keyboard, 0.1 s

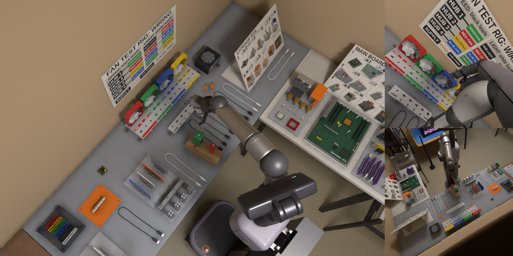R 64 1220 554, 0 100 0, -74 0 68, 60, tips 13 -11 103, 13 88 104, 5 36 63, -8 34 56. Base. Camera 2443, 4 93 36, 100 -5 0

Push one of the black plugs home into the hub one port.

> w1 B 11 -29 0.6
